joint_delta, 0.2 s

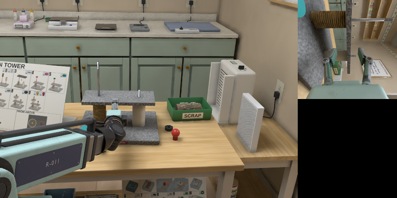R joints 33 72 29 29 117 -33 -34, 692 -278 867, 100 -6 -2, 2 3 100, 61. Torso joints 543. Base. Camera -460 -279 1405, 91 -10 -39, -10 -99 3

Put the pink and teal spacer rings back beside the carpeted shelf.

R484525485485288562550517 B500500500
